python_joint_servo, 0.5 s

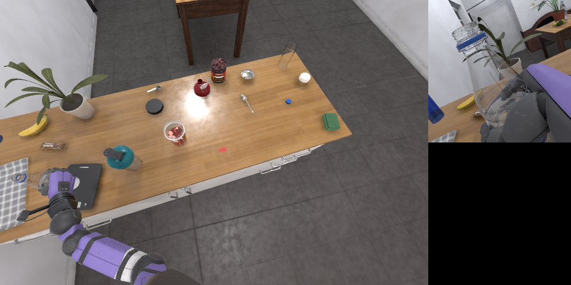R joints -97 12 87 32 -21 66, 41 655 170, -24 89 -38, 94 30 12, 27, tips 21 22 120, 20 67 121, 6 62 124, -12 69 119, -28 72 108. Torso joints 424. Base. Head 26 69. Camera 250 24 781, 33 16 -93, 44 -90 0
arm.servo_j([-1.701, 0.207, 1.512, 0.551, -0.358, 1.149])
arm.gripper.move(0.027)
arm.move_thumb(0.021, 0.022, 0.120)
arm.move_index(0.020, 0.067, 0.121)
arm.move_middle(0.006, 0.062, 0.124)
arm.move_ring(-0.012, 0.069, 0.119)
arm.move_little(-0.028, 0.072, 0.108)
torso.move(0.424)
base.move(0.000, 0.000, 0.000)
head.move(0.451, 1.200)

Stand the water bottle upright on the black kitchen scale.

arm.servo_j([-1.694, 0.283, 1.303, 0.526, -0.248, 1.219])
arm.gripper.move(0.012)
arm.move_thumb(0.021, 0.062, 0.103)
arm.move_index(0.020, 0.052, 0.118)
arm.move_middle(0.005, 0.044, 0.116)
arm.move_ring(-0.012, 0.064, 0.118)
arm.move_little(-0.028, 0.069, 0.108)
head.move(0.449, 1.200)
